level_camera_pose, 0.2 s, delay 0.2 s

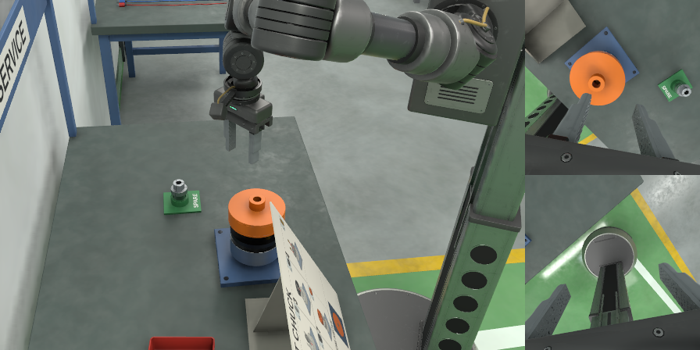R 235 547 1347, 0 100 0, 29 0 96, 110. L -17 673 952, 0 100 0, -74 0 67, 52. Base. Camera 957, 2 61 79, 100 -3 0
R559637587500600500529500596110 L496668488500600500426500567052 B500500500

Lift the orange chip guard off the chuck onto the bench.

L502683485500600500479500598052
